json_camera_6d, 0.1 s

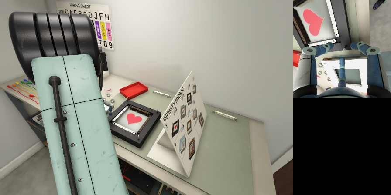R -217 94 695, 26 71 65, -92 39 -5, 50, tips 0 -34 147, 29 17 147, -28 16 147. Base. Camera 1445, 3 -79 -61
{"arm": {"position": [-0.217, 0.094, 0.695], "rotation": [0.289, 0.587, -0.756, -0.921, 0.386, -0.053], "gripper": 0.050, "thumb": [0.000, -0.034, 0.147], "index": [0.029, 0.017, 0.147], "middle": [-0.028, 0.016, 0.147]}, "base": [0.000, 0.000, 0.000]}

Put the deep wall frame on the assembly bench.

{"arm": {"position": [-0.218, 0.112, 0.709], "rotation": [0.291, 0.587, -0.755, -0.921, 0.386, -0.054], "gripper": 0.051, "thumb": [0.000, -0.034, 0.147], "index": [0.029, 0.016, 0.147], "middle": [-0.029, 0.016, 0.147]}, "base": [0.000, 0.000, 0.000]}
